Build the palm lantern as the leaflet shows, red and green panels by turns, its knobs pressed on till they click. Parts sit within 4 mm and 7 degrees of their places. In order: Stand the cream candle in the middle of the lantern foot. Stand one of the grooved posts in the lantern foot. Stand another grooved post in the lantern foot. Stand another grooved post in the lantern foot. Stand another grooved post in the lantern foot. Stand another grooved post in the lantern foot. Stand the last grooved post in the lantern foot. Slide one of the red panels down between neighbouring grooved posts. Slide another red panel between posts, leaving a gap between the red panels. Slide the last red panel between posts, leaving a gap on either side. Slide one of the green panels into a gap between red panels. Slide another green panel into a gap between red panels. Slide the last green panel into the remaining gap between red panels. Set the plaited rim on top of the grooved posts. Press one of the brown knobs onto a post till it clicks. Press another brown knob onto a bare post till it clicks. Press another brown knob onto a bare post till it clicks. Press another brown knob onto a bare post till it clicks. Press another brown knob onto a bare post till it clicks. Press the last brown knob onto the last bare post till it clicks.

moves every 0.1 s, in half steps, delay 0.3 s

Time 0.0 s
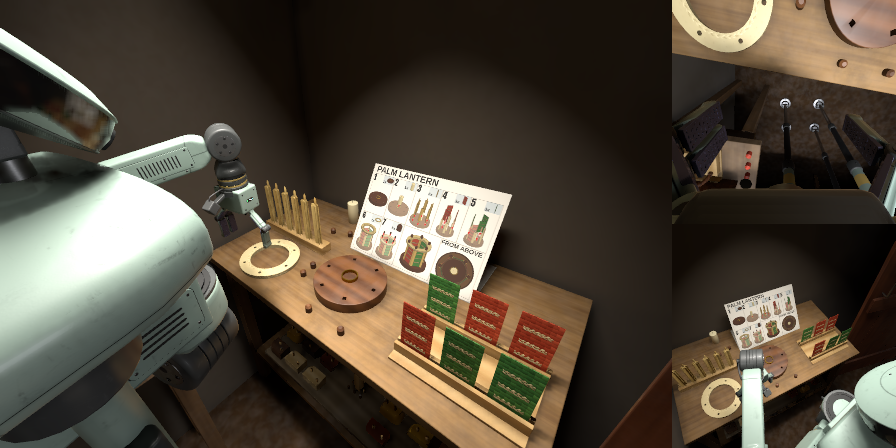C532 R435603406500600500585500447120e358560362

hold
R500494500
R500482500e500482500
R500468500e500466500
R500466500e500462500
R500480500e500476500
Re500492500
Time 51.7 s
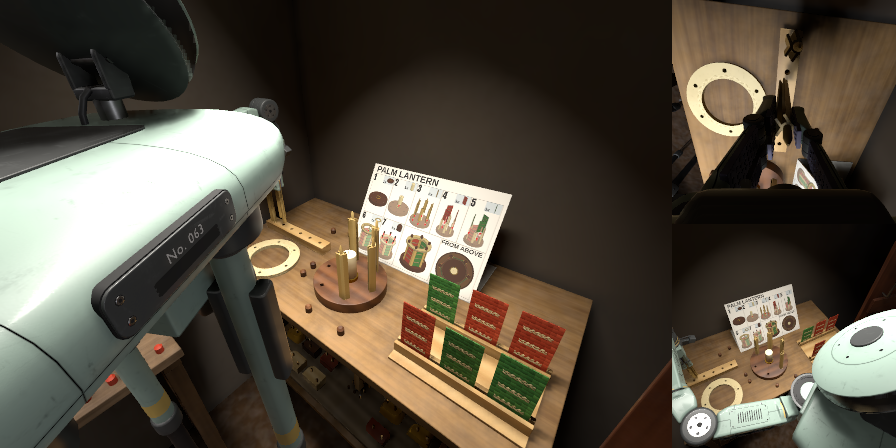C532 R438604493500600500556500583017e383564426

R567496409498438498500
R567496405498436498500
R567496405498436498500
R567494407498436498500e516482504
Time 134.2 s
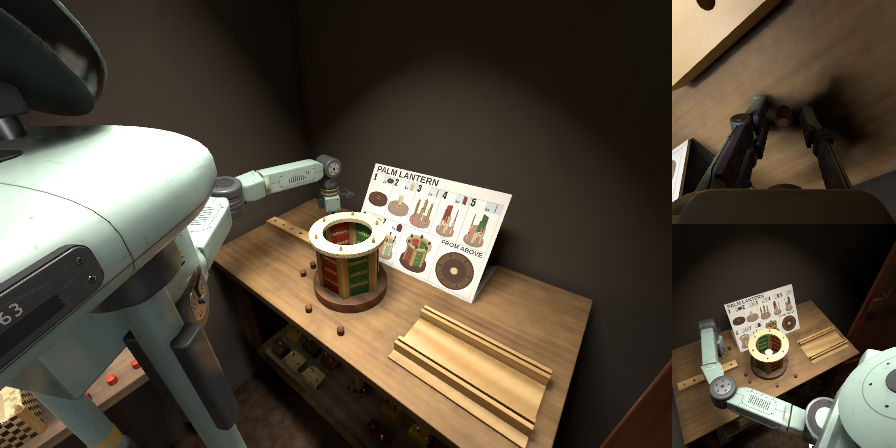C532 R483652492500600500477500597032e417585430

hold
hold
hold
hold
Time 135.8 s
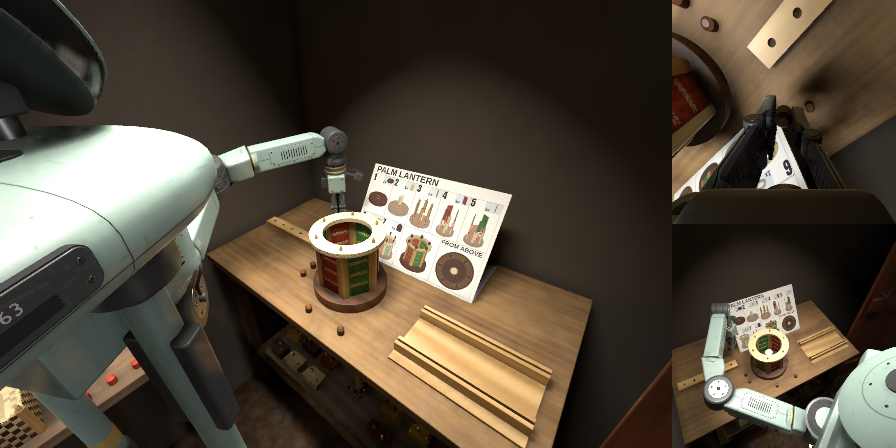C532 R491620468500600501497499600016e410566427

R529426422498520502500
R529438420500518500500
R523470434500516500500
R517498452498512500500
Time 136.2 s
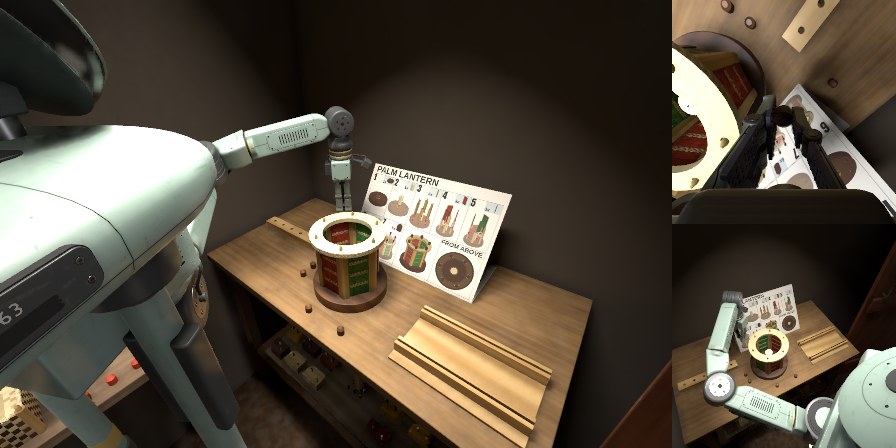C532 R496603453500600500510500600016e412557424

R510510476
hold
hold
hold
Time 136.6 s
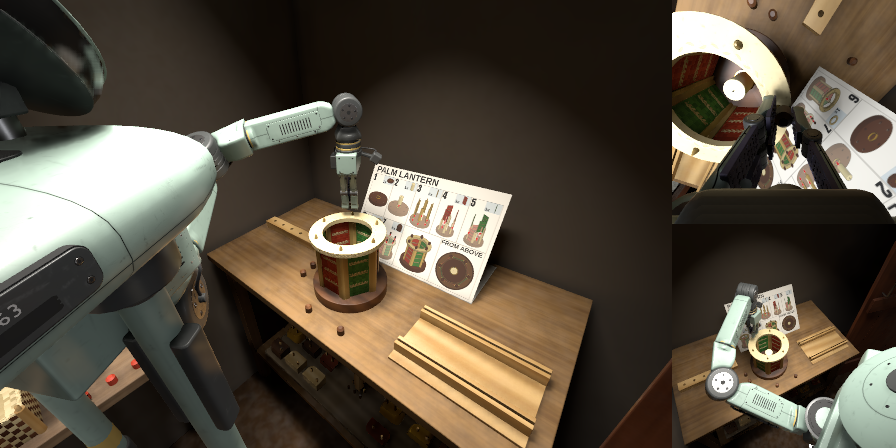C532 R500598441500600500519500598016e414555424

R500510500
R500518498
R500524498
R500522500
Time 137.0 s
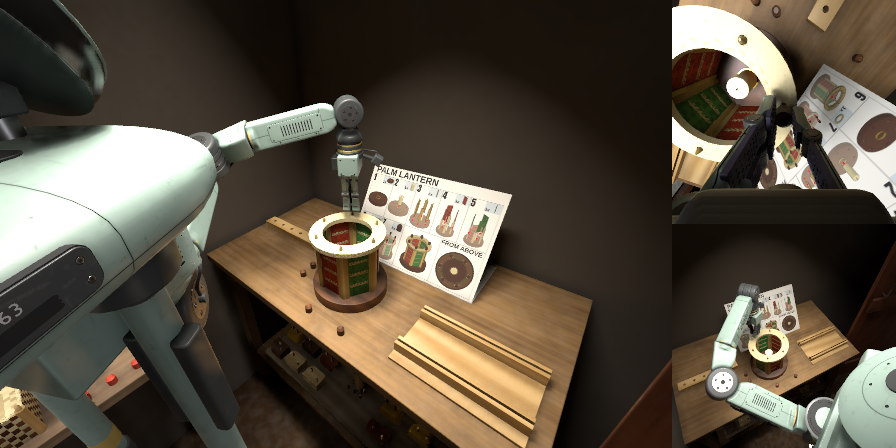C532 R501598440500600500520500598016e414555424

R500522500
R500520500
R500520500
hold
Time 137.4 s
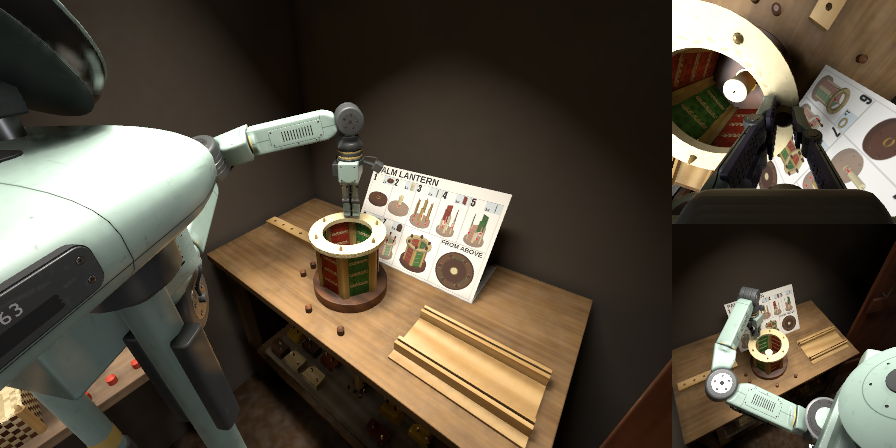C532 R501603440500600500520500598016e413557424

hold
R500506502
R500496502
R500494500
hold
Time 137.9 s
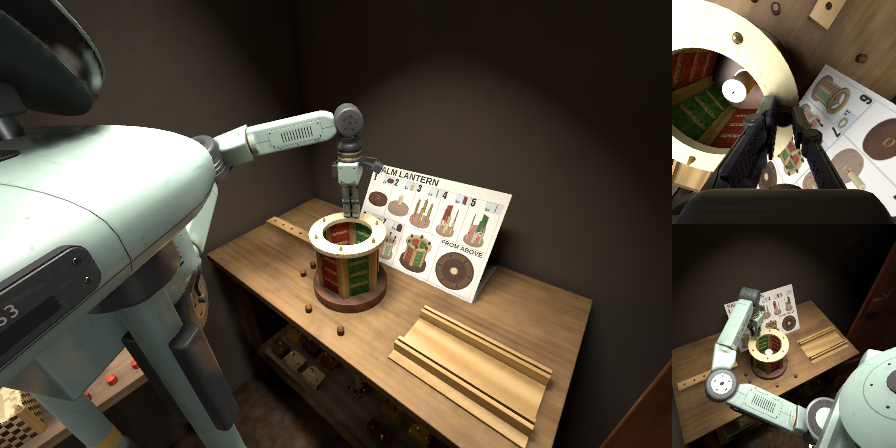C532 R501603439500600500520500598016e413557424

hold
hold
hold
hold
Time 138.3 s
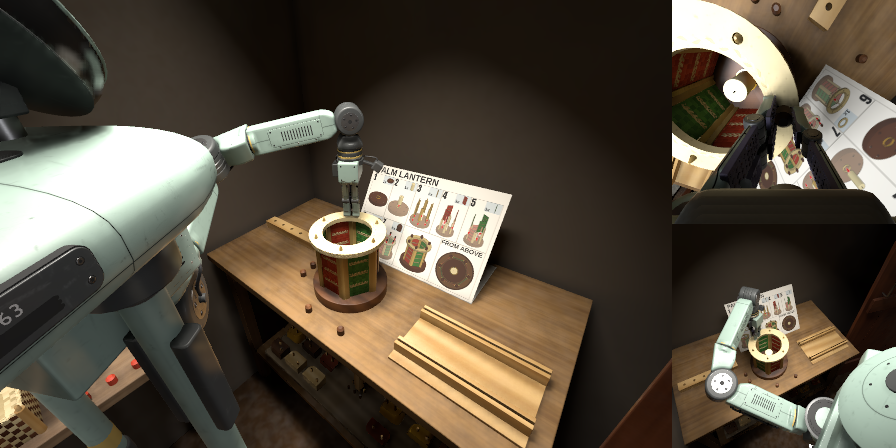C532 R501602440500600500520500598016e413557424

R500502500
R500506500
hold
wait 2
R500502500500500500514
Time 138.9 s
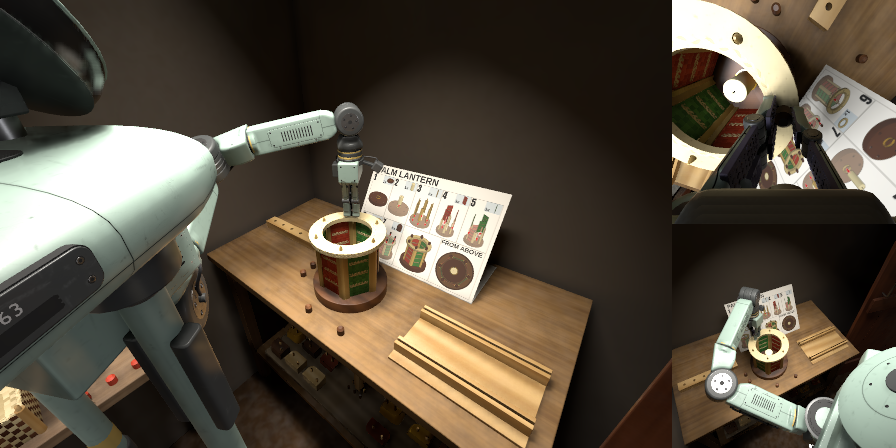C532 R501603440500600500520500598016e413557424

hold
hold
hold
hold
hold
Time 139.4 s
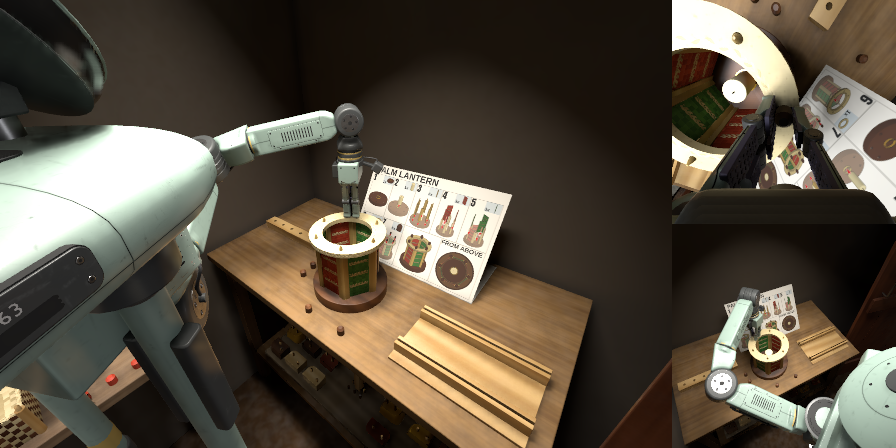C532 R501603440500600500520500598024e413557424

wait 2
R500468500500500500506
R498442492500502500500
R491452456500508500500
R485488418500514500500
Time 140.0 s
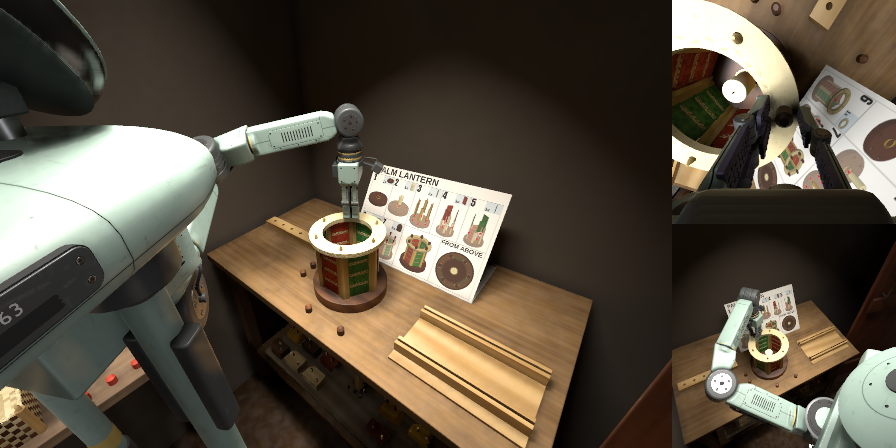C532 R501603440500600500520500598030e413557424

R480506394500516500500
R480506386500518500500
R478506384500518500500
R478508382498520502500
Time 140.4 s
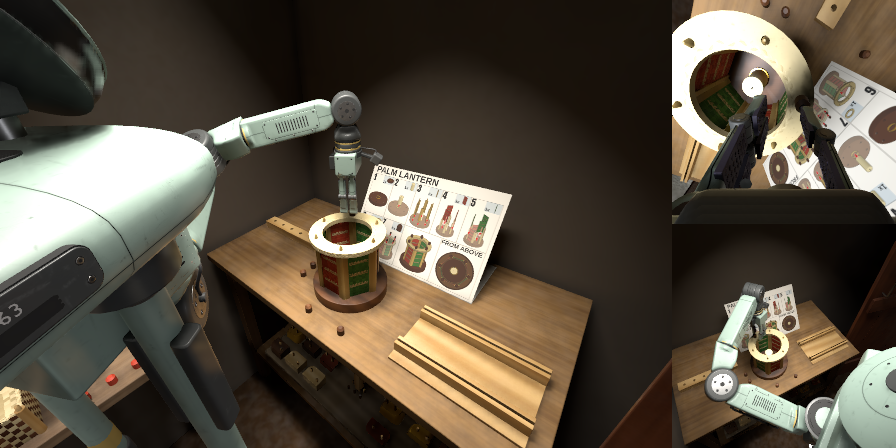C532 R499595431500600500525500597036e411553423

R478510386498518502500
R478512384498518500500
R478516386498518500500e516520512
R480528390498518500500e532538522
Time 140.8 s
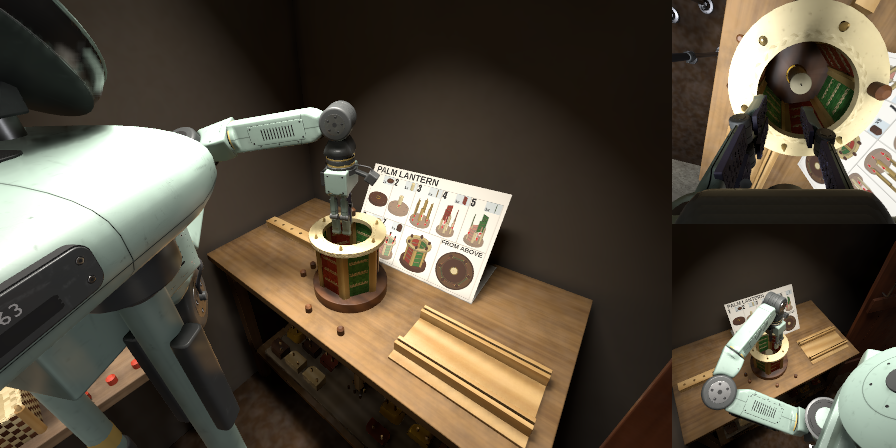C532 R494597405500600501539499592036e407550421

R487560414496514502500e532540522
R491590442498510502500e522538520
R494608468498506500500e514544518
R496616482e508548518
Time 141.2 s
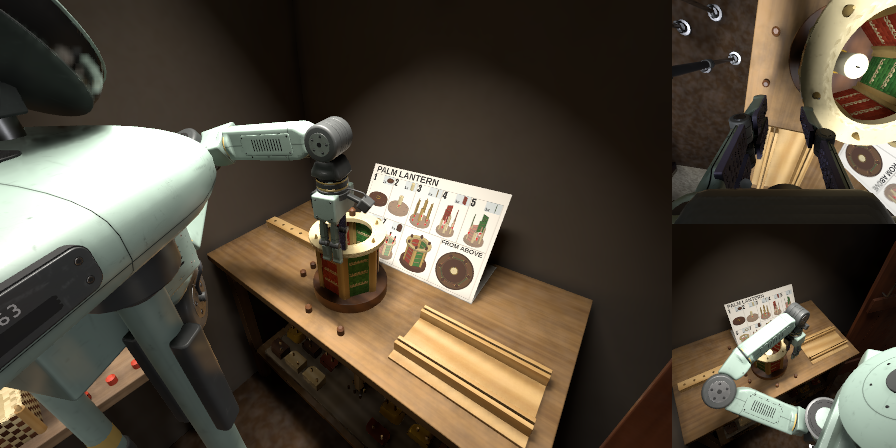C532 R491600385500600501548499588036e410553422

R498614492
R500612496
R500598498
R500578500
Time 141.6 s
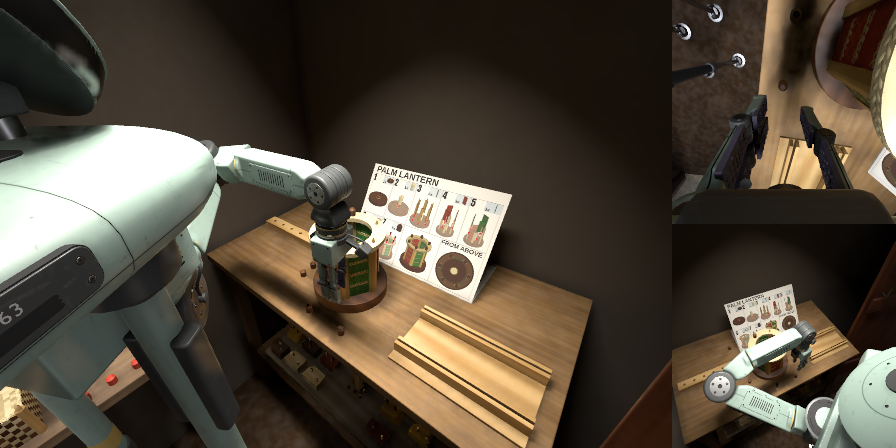C532 R489621377500600500553500585036e414561426

R498542500
hold
hold
hold
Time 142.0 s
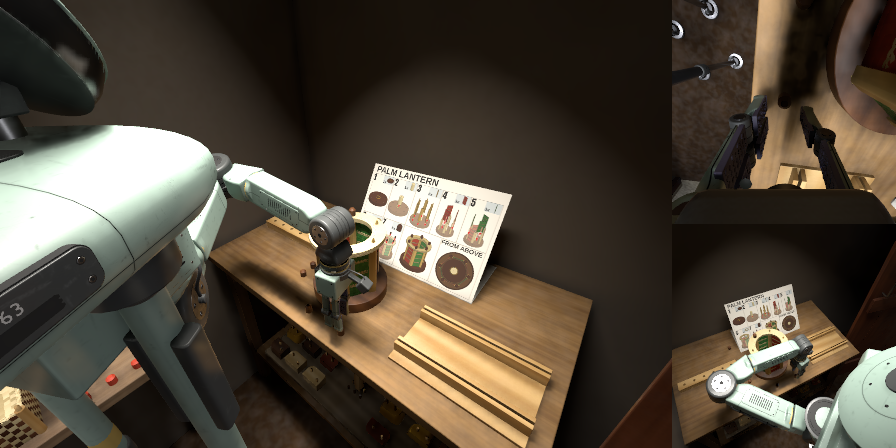C532 R489641376500600500553500585036e416570428

hold
hold
R502500502
hold
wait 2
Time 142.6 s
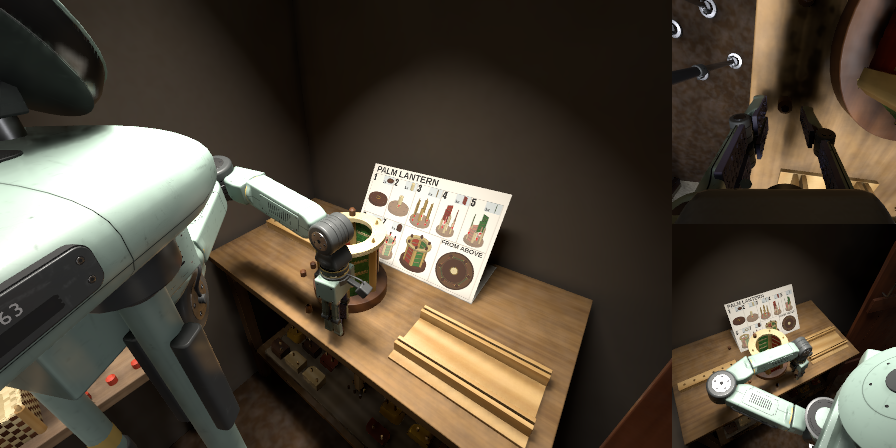C532 R489643376500600500553500585036e416570429

R500516500
R500532498
R500540498
R500536500
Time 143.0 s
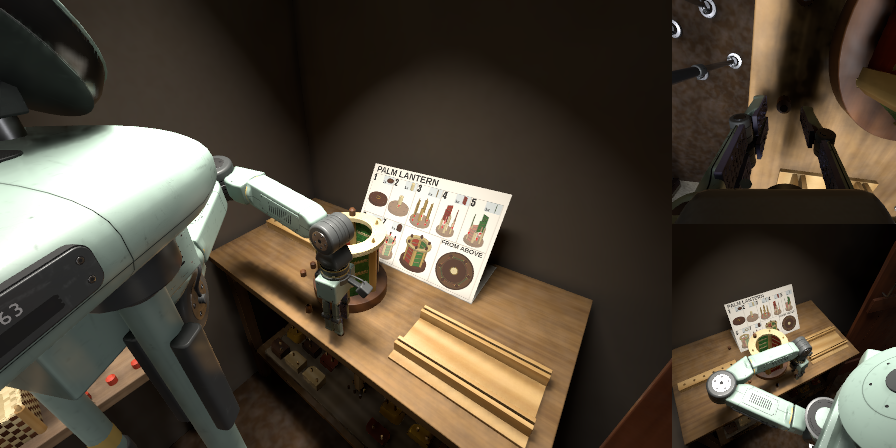C532 R489643376500600500553500585036e416570429

R500524500
hold
hold
hold
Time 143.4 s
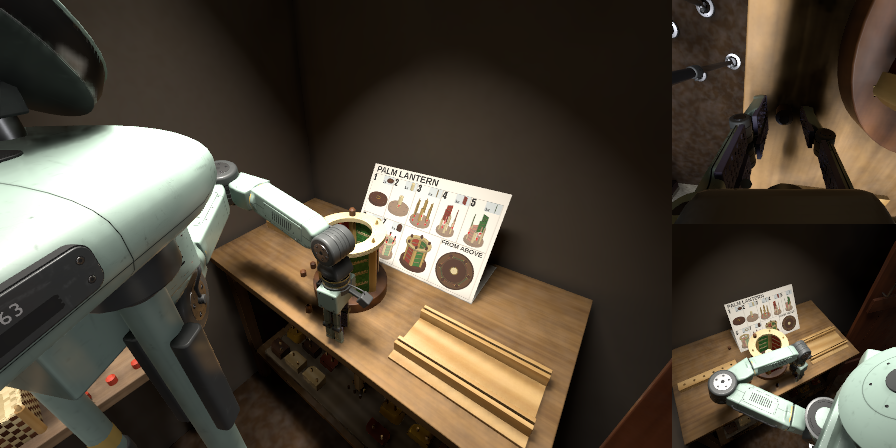C532 R489651376500600500553500585036e418574429

R500500500500500500464
hold
hold
hold
hold
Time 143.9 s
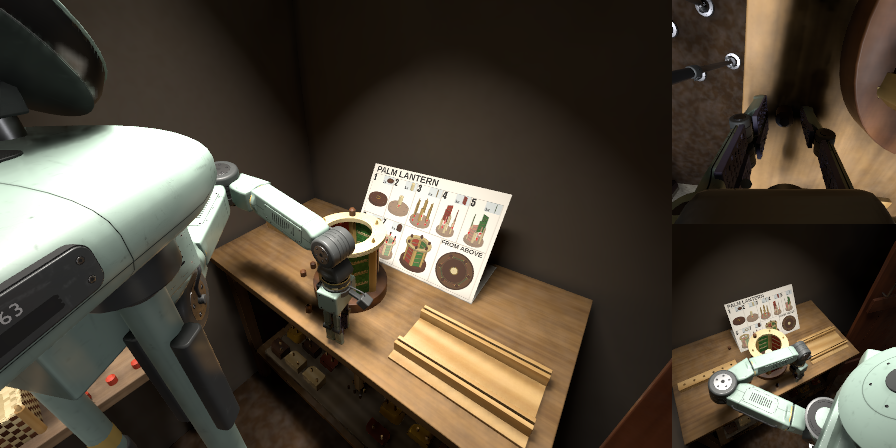C532 R489652376500600500553500585035e418574429

hold
hold
hold
hold
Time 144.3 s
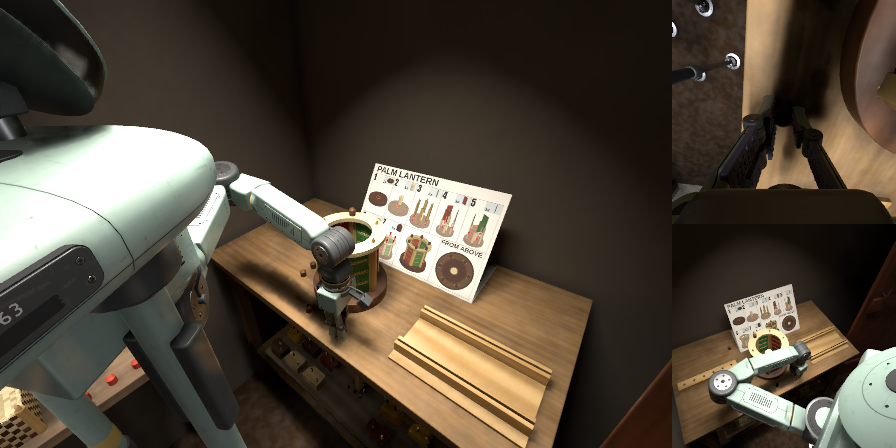C532 R489652376500600500553500585017e418574429

hold
R500474502
R500444506500498500500
R502418512500494500500
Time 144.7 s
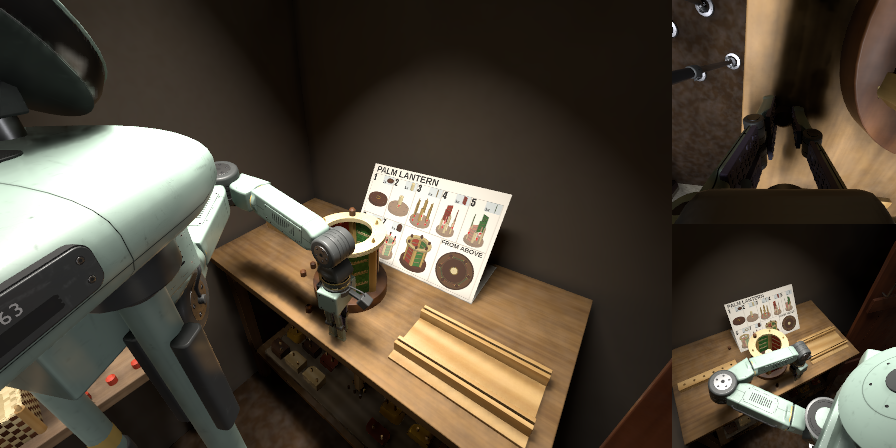C532 R489652376500600500553500585016e418574429

R502410518500492502500
R504404520500490502500
R504400522500490500500
R502400522500490500500
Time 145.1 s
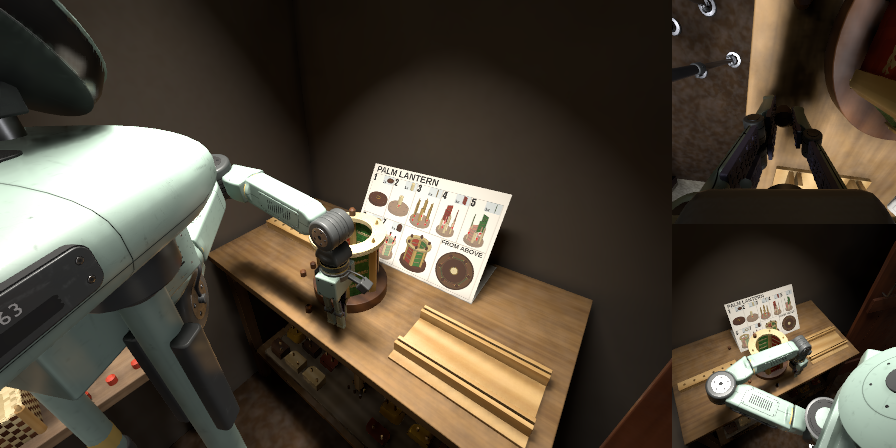C532 R490639378501600500550500586016e415569428

R502400524500490502500
R504400526500488502500e492466486
R506404532500484500500
R507416548500476500500
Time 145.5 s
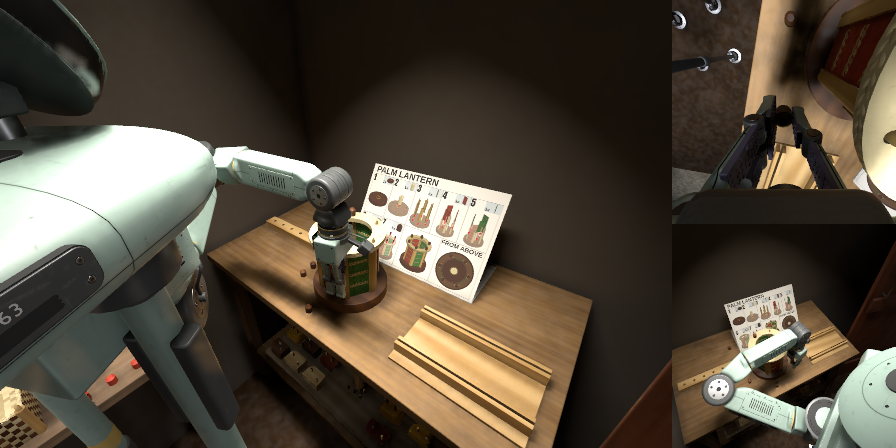C532 R490616383500600500543500590016e410558425

R509432562500470502500
R509466558500474502500
R507498542500482500500
R502510524500488500500
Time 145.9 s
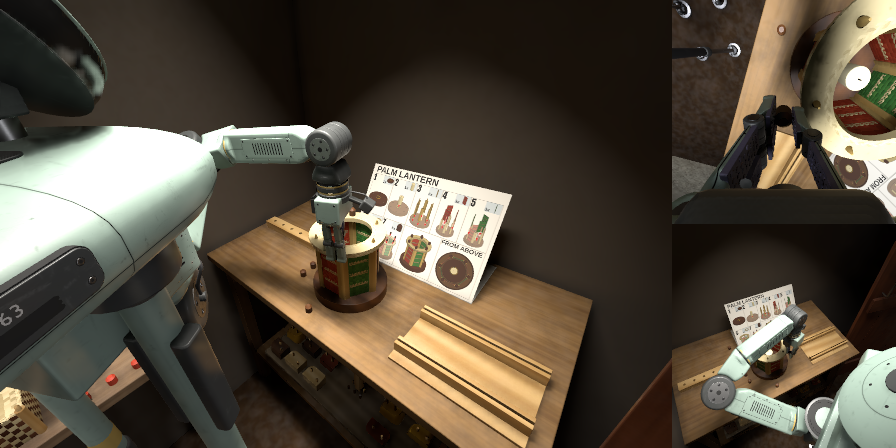C532 R491600390500600500531500595016e408553422

hold
hold
hold
R500508502
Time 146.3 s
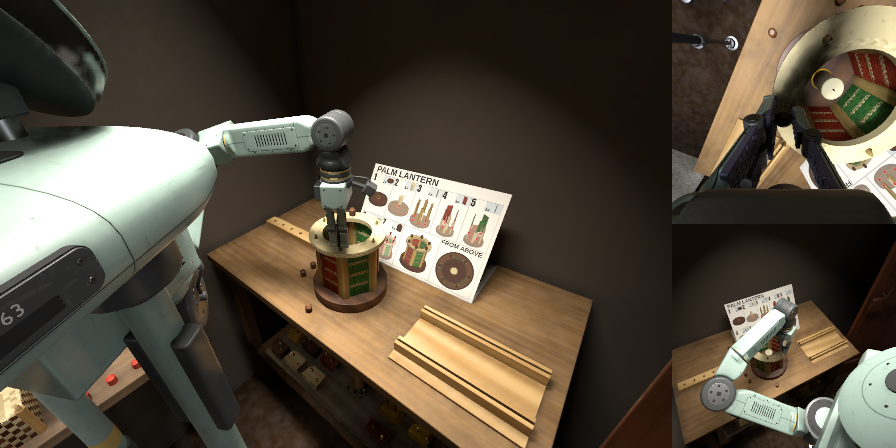C532 R492599398500600499520501598016e406552421

R502516502
R502522502
R500522500
R500522500
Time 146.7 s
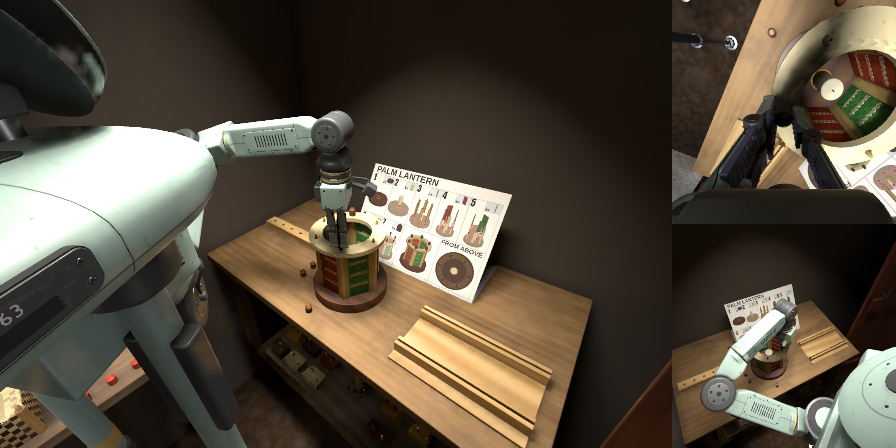C532 R492599398500600499519501598016e406552421

R500520500
R500518500
hold
hold
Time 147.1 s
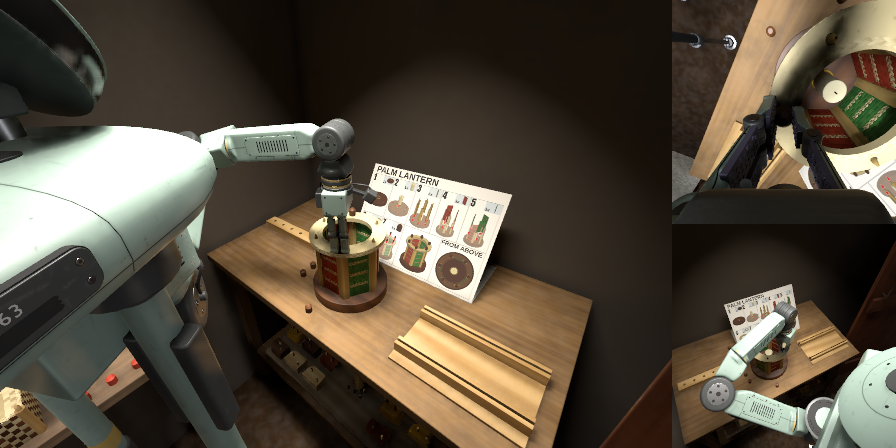C532 R493603398500600500519500598016e406554422

R500504502
R500494502
R500492500
hold
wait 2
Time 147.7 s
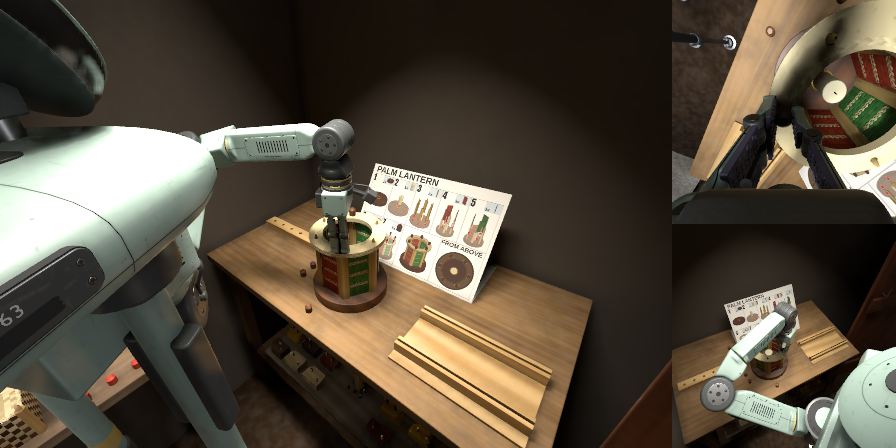C532 R493603398500600499519501598016e406553422

R500502500
R500506500
hold
hold
R500500500
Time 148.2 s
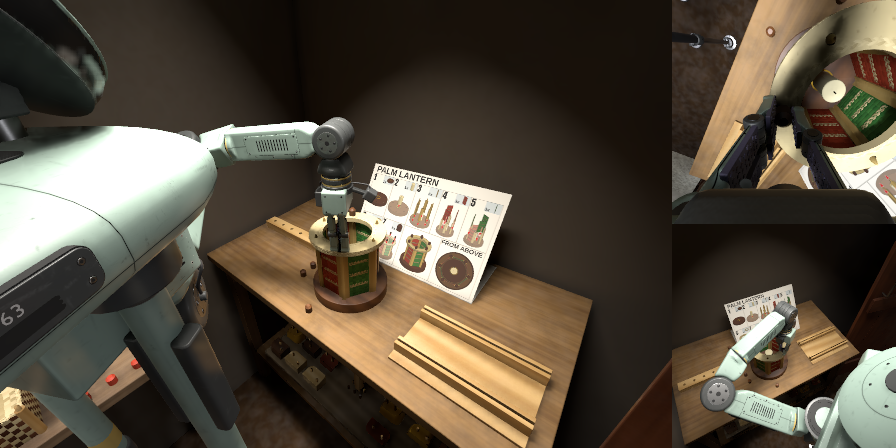C532 R493602398500600500519500598016e406553422

hold
R500500500500500500513
hold
hold
hold
